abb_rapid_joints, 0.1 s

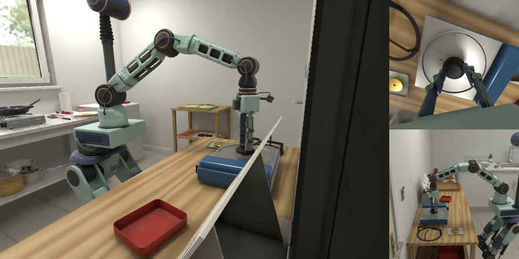R joints -10 49 -17 66 14 67 145, 655 5 110, 0 0 -100, 46 -89 0, 55. Torso joints 328. Base. Camera 753 -789 354, -35 91 -24, 93 36 -2
MoveAbsJ [-9.7,49.0,-17.2,65.6,13.9,67.2,145.3], vmax, fine, tool0;
g_MoveTo 54.7;
Set_torso [327.8];
Set_base [0.0,0.0,0.0];

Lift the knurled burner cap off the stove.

MoveAbsJ [-12.2,49.7,-22.0,65.5,17.8,67.8,165.2], vmax, fine, tool0;
